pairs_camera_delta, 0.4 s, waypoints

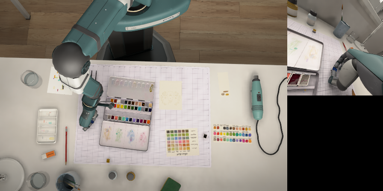R -241 124 1268, 7 24 97, -58 80 -16, 4, tips 17 32 106, 18 59 108, 6 44 71. Camera 2021, 0 -19 -98

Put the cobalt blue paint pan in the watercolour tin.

position x=-1 y=+0 z=+0 rotation rx=+2.8 ry=-6.6 rz=-6.9 grip=-2 thumb thumb_x=+0 thumb_y=+1 thumb_z=-1 index index_x=+0 index_y=-3 index_z=-1 middle middle_x=+0 middle_y=+0 middle_z=+1
